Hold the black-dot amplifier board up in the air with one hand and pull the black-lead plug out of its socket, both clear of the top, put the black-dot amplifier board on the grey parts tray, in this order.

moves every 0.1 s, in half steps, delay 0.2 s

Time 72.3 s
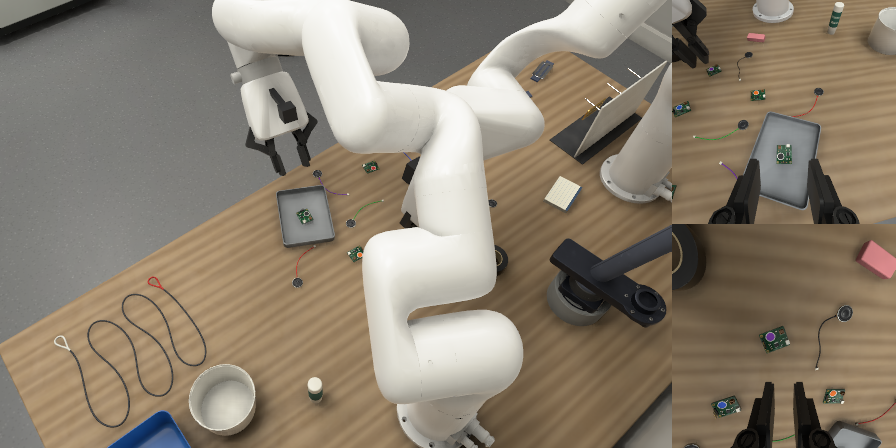C556 R537704386487598488426483435016e626586422 L481692414532570436410500456040e522623375

done
